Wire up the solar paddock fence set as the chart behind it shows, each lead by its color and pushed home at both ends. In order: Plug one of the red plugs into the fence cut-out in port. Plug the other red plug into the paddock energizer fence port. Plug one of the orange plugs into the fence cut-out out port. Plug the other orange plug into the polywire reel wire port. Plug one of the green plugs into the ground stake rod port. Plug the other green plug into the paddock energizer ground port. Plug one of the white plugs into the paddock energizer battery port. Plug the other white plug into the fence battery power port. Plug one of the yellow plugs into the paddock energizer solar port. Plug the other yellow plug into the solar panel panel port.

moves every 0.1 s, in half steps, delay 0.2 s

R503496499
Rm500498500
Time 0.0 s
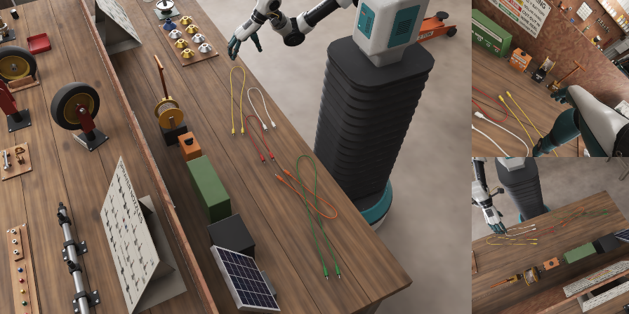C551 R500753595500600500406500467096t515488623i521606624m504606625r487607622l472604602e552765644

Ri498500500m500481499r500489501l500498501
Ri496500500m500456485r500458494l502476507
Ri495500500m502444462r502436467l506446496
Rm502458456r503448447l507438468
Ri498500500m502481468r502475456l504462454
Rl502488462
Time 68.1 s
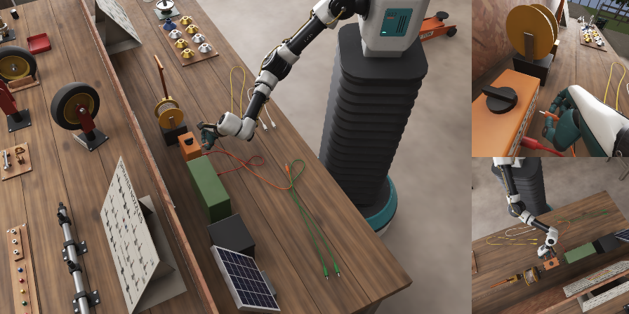C551 R453818530466592480468509594002t518534606i518557608m507545563r490543556l478542551e529755576

hold
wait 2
R496496498499494502500
R491496496499490502500
R488496497
R491496496
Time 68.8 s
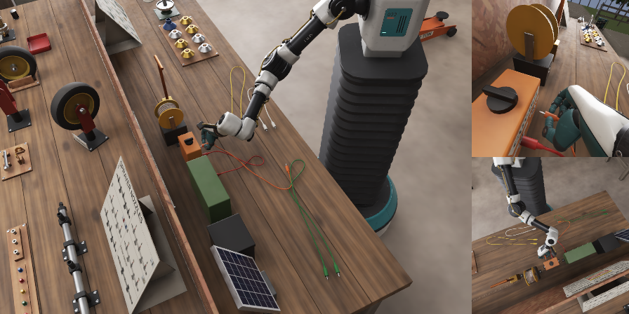C551 R452818530466592479466509594002t518534606i518557608m507545564r490543557l478542552e529755577

R492496494
R492496494
Rt501504498
Rt501505498i501495497r500500499
Rt501506497i501494496m500500499l500500499
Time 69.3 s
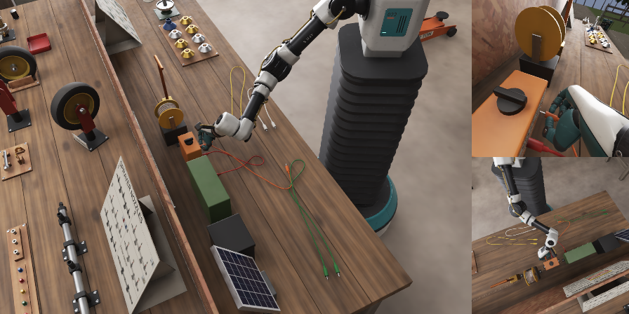C551 R450818529467592478464509593002t517534606i518558608m507545564r490543557l478542552e529754574

Rt501507497i502493496
Ri501492496
Rt501509496
Ri501492495
R504496502
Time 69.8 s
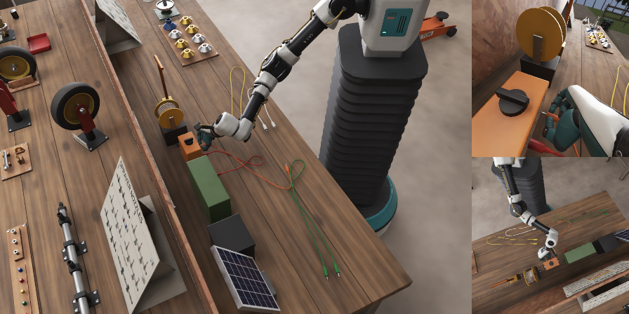C551 R449818529466592478464509593002t518534606i518557608m507545563r490543556l478542551e529754574

R511496505
R520496508t501507496i501493496
Rt501505498i501495498r500501499
Rt501504498i501496498
R504496502m500500501r500500501l501500501
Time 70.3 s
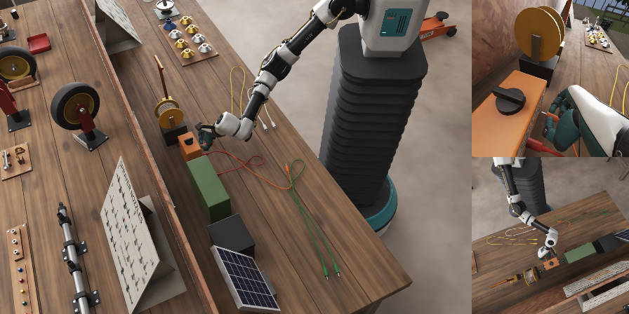C551 R451818530466592478464509593002t518534606i518557608m507545563r490543556l478542551e529755577

hold
hold
R504496500
R509496504
R518496508
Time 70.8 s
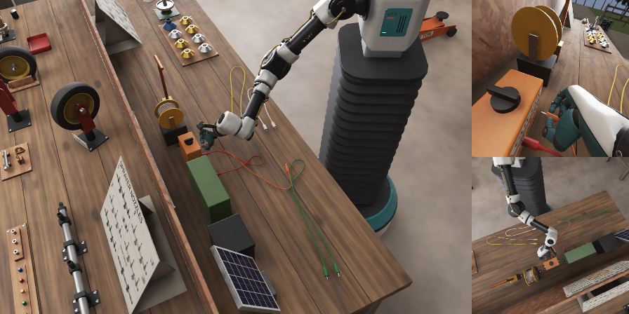C551 R452818530466592478464509593002t518534606i519557608m507545564r490543557l479542552e529755577

R522496509
R526496511502500501500
R539504516508504506500
R555514523516506509500
R565528525512506507500
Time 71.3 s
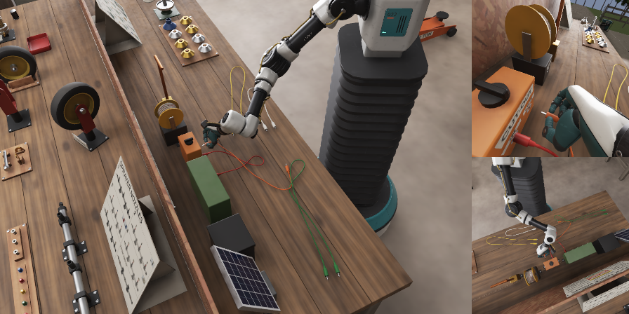C551 R457818533465592480464506593002t518534606i519557608m507545564r490543557l479542552e530756582

R561534525t501505497i501495497r500500499
R540534519t500504498i500496498m500500499l500500499
R518526508
Rm499500500l500499500
R503504499m500500501
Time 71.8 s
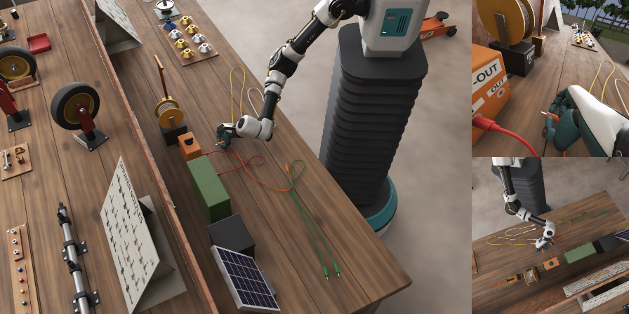C551 R468826538462591486466500594002t518534606i518557608m507545563r490543557l478542551e537762586

Ri501496498
Rt500505498i501495498l500501500
Rt500506497i501494497m500500499
R501500498t500503499i500497499
Rt499500500i499500500m499500500l500499500
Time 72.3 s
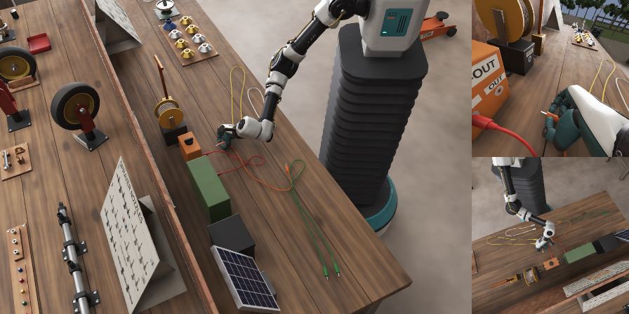C551 R468826538462591486467500594002t518534606i519557608m507545564r490543556l478542551e537762586

Rt500498500i500502500m500500501
Rt500495502i499505500
Rt500493502i499508500m500499503r500499502l500500501
Rt500494501m500499505r500498504l501500503
Rt500499499i500503500m500499507r500499503l501499503
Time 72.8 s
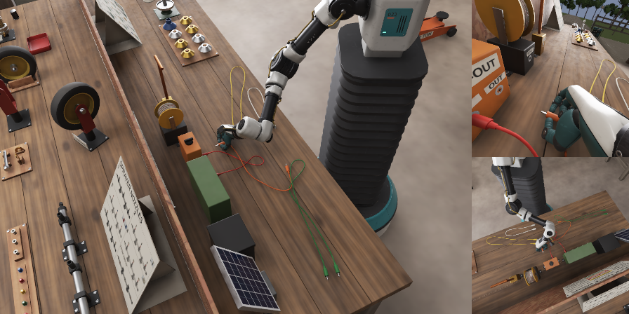C551 R468827538462591486466500594008t518530607i518562608m506544565r490543557l478541551e538762585

Rm500500506r500497504l501498505
Rm500500505r500499505
Rl500499504
Rr500501503
Rm500500501r500500502
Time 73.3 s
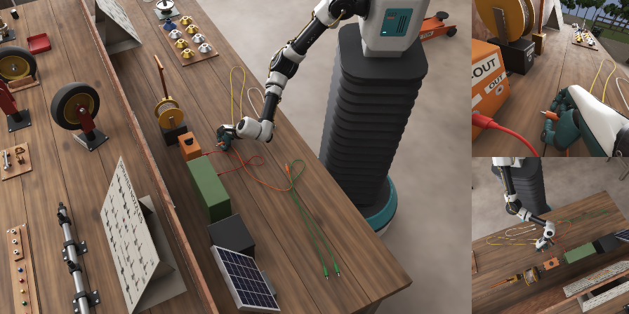C551 R468827538462591486466500594011t518529606i518565608m506543573r490540564l478539558e538762585

R506486502l501500501
R511468505m500500501
R530452510
R553448518
R556460517
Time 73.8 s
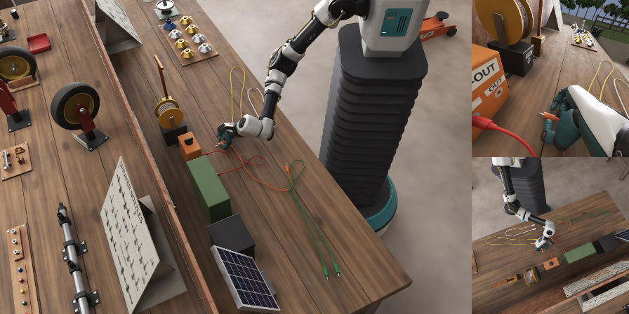C551 R470822539462591486466500594010t518529606i518565608m506543574r490540566l479539559e536760590

R535476510
hold
hold
hold
hold
